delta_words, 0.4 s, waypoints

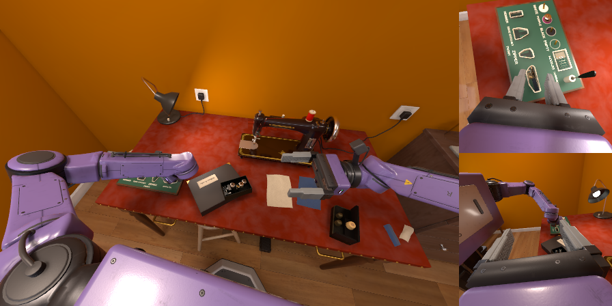R 155 362 226, -100 7 4, 4 -1 100, 94. L -267 619 382, -56 77 30, 54 6 84, 40. Base. Camera 694, 0 78 63, 100 0 0

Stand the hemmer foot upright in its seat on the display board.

R right 0 L right 47 up 6 near 1 tipnear 4 cw 32 tipleft 4 B500500500
